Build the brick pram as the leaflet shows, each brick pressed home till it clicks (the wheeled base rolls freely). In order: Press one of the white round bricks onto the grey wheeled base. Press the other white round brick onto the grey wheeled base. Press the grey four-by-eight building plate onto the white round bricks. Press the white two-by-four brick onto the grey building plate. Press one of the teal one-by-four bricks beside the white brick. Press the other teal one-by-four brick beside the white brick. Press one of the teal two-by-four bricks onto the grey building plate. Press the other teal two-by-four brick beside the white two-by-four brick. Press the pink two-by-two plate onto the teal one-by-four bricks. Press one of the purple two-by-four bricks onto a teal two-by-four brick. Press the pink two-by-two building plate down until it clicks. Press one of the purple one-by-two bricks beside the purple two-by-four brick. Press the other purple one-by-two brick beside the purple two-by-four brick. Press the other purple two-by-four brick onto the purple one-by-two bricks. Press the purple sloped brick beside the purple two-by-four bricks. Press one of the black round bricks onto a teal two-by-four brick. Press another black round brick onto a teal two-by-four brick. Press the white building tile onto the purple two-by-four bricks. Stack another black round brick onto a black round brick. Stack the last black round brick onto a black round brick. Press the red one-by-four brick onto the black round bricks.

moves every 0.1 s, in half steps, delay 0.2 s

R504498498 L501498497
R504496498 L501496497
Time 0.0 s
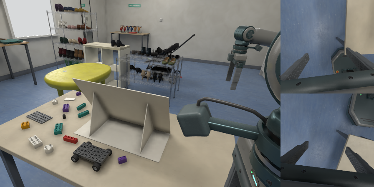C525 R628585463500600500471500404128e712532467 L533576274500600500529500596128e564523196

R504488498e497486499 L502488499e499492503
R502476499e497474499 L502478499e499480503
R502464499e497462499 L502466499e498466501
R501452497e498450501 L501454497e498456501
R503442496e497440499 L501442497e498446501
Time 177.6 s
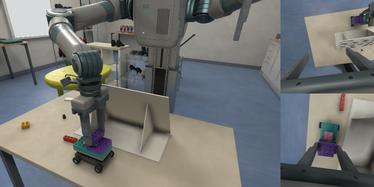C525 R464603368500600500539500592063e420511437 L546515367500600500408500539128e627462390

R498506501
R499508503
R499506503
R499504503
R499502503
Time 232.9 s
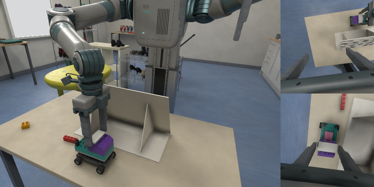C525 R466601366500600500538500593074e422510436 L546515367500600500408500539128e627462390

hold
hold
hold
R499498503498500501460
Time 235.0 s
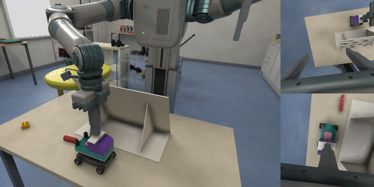C525 R465598367500600500538500593000e420509436 L546515367500600500408500539128e627462390

R503524501
R499524503
R497530504
hold
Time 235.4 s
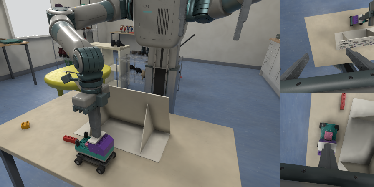C525 R466600366501600500538500593000e421510436 L546515367500600500408500539128e627462390

hold
hold
hold
hold
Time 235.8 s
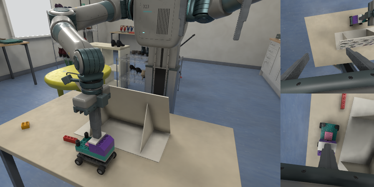C525 R466601366501600499538500593000e422511436 L546515368500600500408500539128e627462389

hold
R497506504e504498498
R498484505e497484499
R504442512500494500500e487460500
R513396520500486500534e476436506
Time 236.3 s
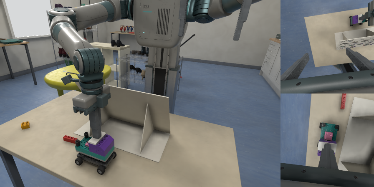C525 R466601366500600500538500593000e422511436 L546515368500600500408500539128e626462389

R523362536498476501500e471418506
R533354551498466501500e474416506
R537360560500458500500e474418511
R540364565502454499500
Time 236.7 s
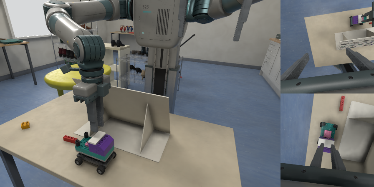C525 R467589368500600500532500595035e418503436 L546515367500600500408500539128e627462390

R546374573502450499500
R554386585502448499500
R566408599502446499500
R575428612503446501500e498454505
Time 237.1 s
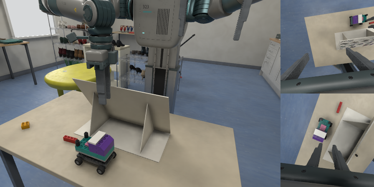C525 R473570376500600499513501599034e414489439 L546515367500600500408500539128e627462390

R580456623503448501500e508466498
R584478626501448502500
R584508626502448499500
R581534620502446499500
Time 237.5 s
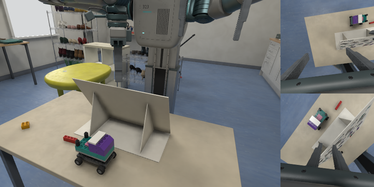C525 R483555391500600499484501599034e413481440 L546515367500600500408500539128e627462390

R572566611502444499500
R563592598502444499500
R552616581502446499500
R542628566502448499500e535588480
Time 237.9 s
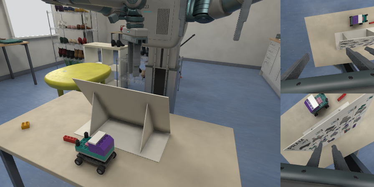C525 R496557410500600499456501590034e416482437 L546515367500600500408500539128e627462390

R535636556502450499500e530588485
R530640550500450500500e530592489
R528644546500452500500e532596493
R527644545500452500500
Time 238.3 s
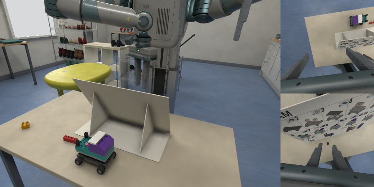C525 R505577423500600500430500571034e422495434 L546515367500600500408500539128e627462389

R526644543500452500500
R525642541499454498500
R521632532499464498500
R514616524499474498500
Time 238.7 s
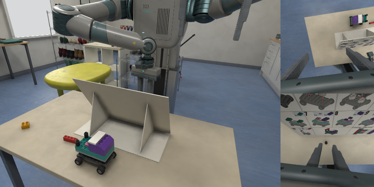C525 R509601430499600501413499550034e428511433 L546515367500600500408500539128e627462389

R507580514
hold
hold
hold
